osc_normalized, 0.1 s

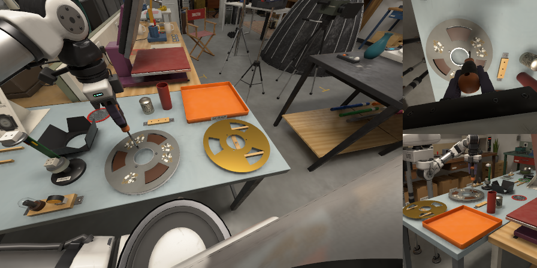R 610 92 184, 0 0 -100, 100 10 0, 31. Base. Camera 242 -28 453, 61 -23 -76, -36 -93 0

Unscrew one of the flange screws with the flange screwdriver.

[0.000, 0.000, 0.000, 0.000, 0.000, 0.000, 0.61, 0.000, 0.000, 0.000]
